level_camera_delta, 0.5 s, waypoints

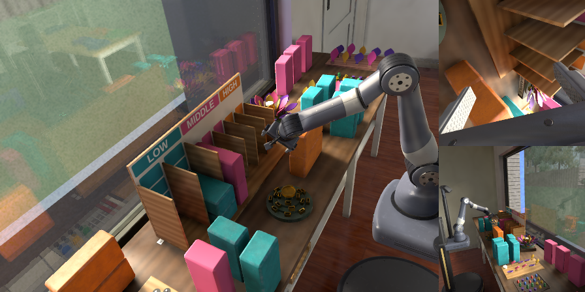R 101 815 1068, -22 75 63, -74 -55 39, 105. Base. Camera 1094, -9 60 80, 99 16 0

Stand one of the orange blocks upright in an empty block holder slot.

R633486632463508444500 B500500500
